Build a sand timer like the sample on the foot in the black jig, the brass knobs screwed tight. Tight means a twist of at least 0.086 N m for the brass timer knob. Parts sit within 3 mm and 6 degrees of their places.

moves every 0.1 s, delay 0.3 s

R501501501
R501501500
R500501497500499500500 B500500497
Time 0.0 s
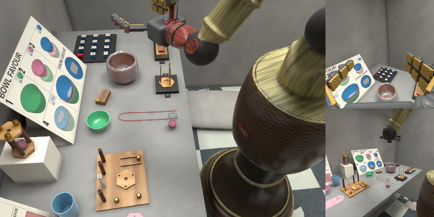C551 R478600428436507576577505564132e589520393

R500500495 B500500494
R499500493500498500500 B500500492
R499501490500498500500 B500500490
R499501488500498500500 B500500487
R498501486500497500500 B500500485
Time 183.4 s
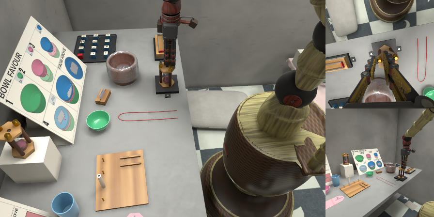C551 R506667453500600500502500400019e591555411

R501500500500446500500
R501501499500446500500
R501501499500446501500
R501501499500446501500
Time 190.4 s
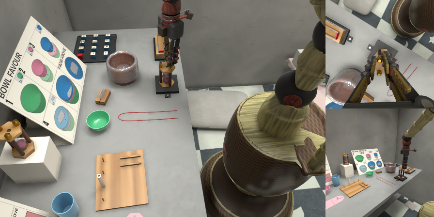C551 R506667453500600500575500433019e590555411

R501501499500446501500
R501501499500446501500
R501500499500446500500
R501500500500448500481
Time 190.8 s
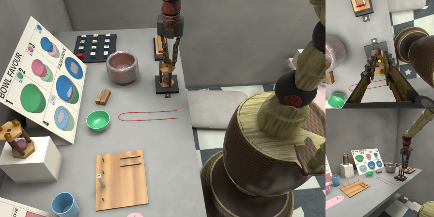C551 R506667453500600500600500509019e590555411

R501501500500463500500
R501501500500480500500
R501501499500491500500
hold
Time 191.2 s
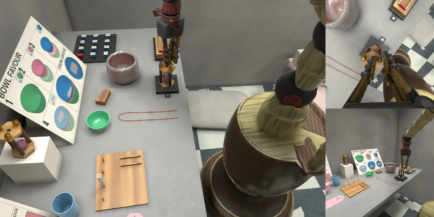C551 R506667453500600500569500572019e590555411

hold
R501500500
hold
hold
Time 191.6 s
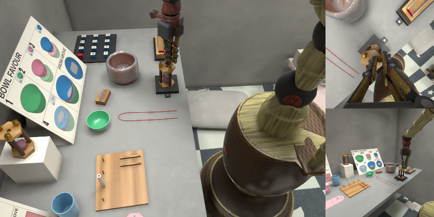C551 R506667453500600500563500578013e590555411

hold
hold
R501499500
hold
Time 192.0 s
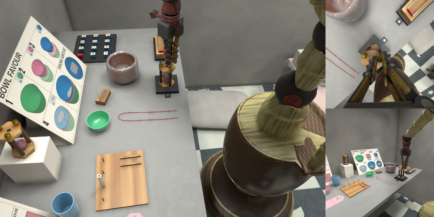C551 R506667453500600500563500578012e590555411

hold
hold
R501500500500523500500
R501500500500546500500
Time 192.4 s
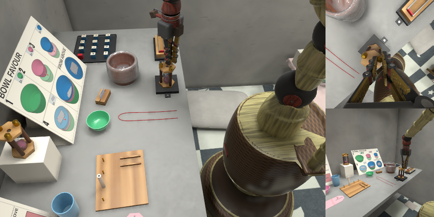C551 R506667453500600500563500578012e590555411

R501500500500554500500
R501500500500555500500
R501500500500555499500
R501500500500555499500
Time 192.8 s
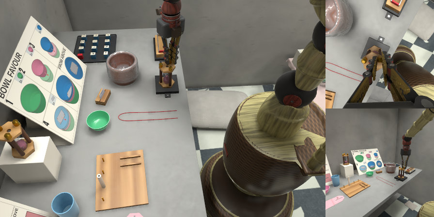C551 R506667453500600499590501543012e591555411

R501500500500555499500
R502500500500554499500
R502500500500554499500
R502500500500555499500
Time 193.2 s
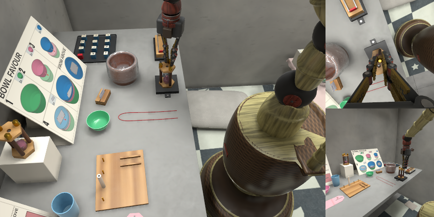C551 R506667453500600500588500452012e591555411

R502500499500555500500
R501500499500555500500
R501500499500555500500
R501500500500555500500
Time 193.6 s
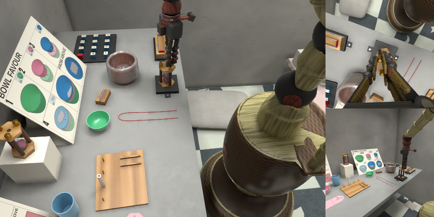C551 R506667453500600500534500406012e591555411

R501500500500555500500
R501500500500555500500
R500501499500556500500
R500501499500556500500
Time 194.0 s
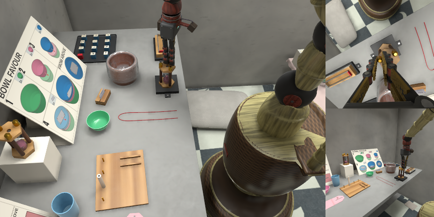C551 R506667453500600500454500411012e591555411

R501501500500556501500
R502501500500555501500
R501500500500555500500
R501500500500556500500
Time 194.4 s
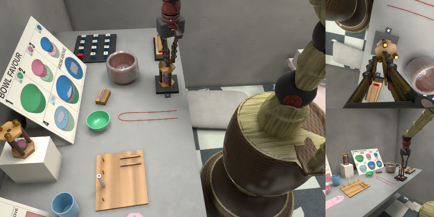C551 R506667453500600500403500475013e590555411

R501500499500556501500
R501500499500555501500
R501500500500555500500
R501500500500556500500
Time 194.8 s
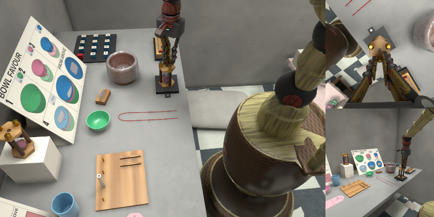C551 R506667453500600500416500555013e590555411

R500501500500555500500
R501501500500551500500
R501501500501533500500
R501501500501512500500
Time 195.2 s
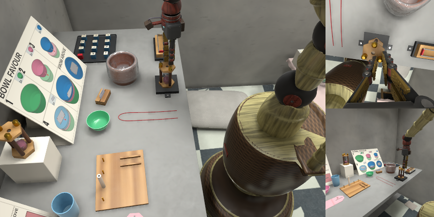C551 R506667453500600499494500600013e590555411

hold
hold
hold
R501500499500500500511
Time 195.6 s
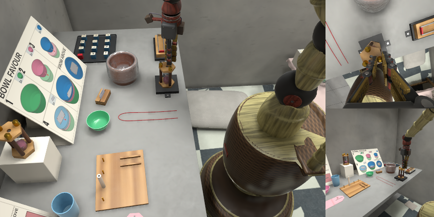C551 R506667453500600500523500597013e590555411

hold
hold
hold
hold
hold
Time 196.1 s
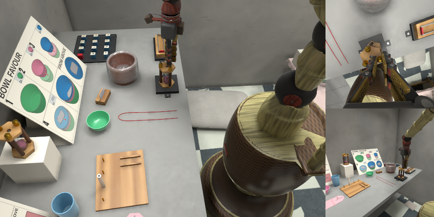C551 R506667453500600500523500597014e590555411

R501500500500500500516
R501489500
R501476500501498501500
R501473500503493503500
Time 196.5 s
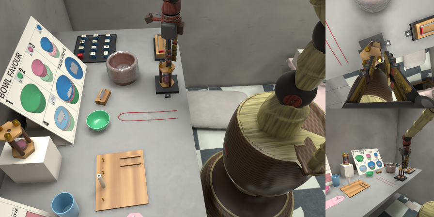C551 R506667453500600500523500597025e590555411

R501477499504487504500
R501481499505484505500
R500483500505484506500
R500483500505484506500
